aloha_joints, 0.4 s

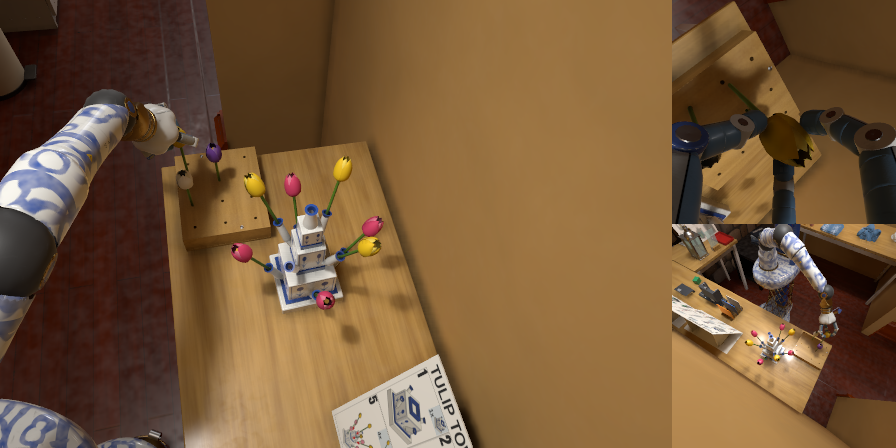R joints -49 55 29 69 -47 31 64, 380 649 980, 28 49 -83, 79 38 49, 31, tips 0 -23 146, 20 11 146, -21 12 147. Torso joints 582. Base. Camera 477 -59 1794, 19 48 -86, 97 -22 9
[-0.854, 0.960, 0.505, 1.205, -0.825, 0.549, 1.109, 0.22, 0.000, -0.023, 0.146, 0.020, 0.011, 0.146, -0.021, 0.012, 0.147, 0.582, 0.000, 0.000, 0.000]

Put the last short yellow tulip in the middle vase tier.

[-0.756, 0.812, 0.612, 1.245, -0.757, 0.611, 0.933, 0.12, 0.000, -0.020, 0.145, 0.015, 0.009, 0.144, -0.016, 0.008, 0.144, 0.582, 0.000, 0.000, 0.000]
